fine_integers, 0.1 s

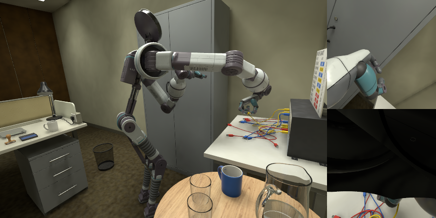R 612 -493 905, -46 -51 -73, -74 67 -1, 0, tips 24 43 133, 27 72 136, 9 55 79. L 534 -140 1159, 85 -40 -33, -42 -91 0, 7, tips 24 -39 133, 27 -78 135, 9 -54 93. Base. Camera -336 -1244 1251, 38 89 -24, 91 -40 -7
61151,-49339,90529,9841,-22131,3986,30,2437,4317,13348,2680,7245,13568,896,5531,7852,53367,-13970,115937,23230,-5100,16406,691,2388,-3878,13313,2654,-7808,13542,894,-5410,9260,0,0,0

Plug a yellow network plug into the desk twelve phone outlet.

61425,-50558,90937,12740,-20870,5257,0,2637,6300,12307,3111,5256,12372,897,5533,7843,53347,-13994,115894,23239,-5110,16385,677,2396,-3869,13307,2655,-7816,13538,893,-5402,9259,0,2,2
